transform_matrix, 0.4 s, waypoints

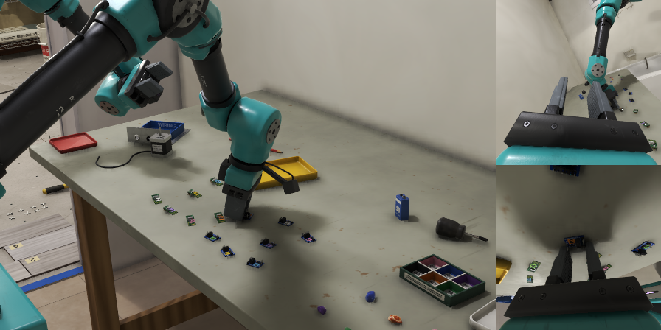R 620 -21 17, -16 20 -97, -78 -63 0, 25. L 607 243 237, 15 -91 39, -74 -36 -57, 36. Camera -104 -1167 660, 51 77 -38, 82 -57 -4
right matrix: 0.606 -0.779 -0.161 0.620 -0.753 -0.627 0.199 -0.021 -0.256 0.001 -0.967 0.017; gripper: 0.025
left matrix: -0.660 -0.737 0.146 0.607 0.202 -0.361 -0.910 0.243 0.724 -0.571 0.387 0.237; gripper: 0.036

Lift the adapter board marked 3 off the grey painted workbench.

right matrix: 0.587 -0.790 -0.176 0.620 -0.765 -0.613 0.198 -0.020 -0.264 0.018 -0.964 0.037; gripper: 0.022
left matrix: -0.660 -0.737 0.146 0.607 0.202 -0.361 -0.910 0.242 0.723 -0.571 0.388 0.238
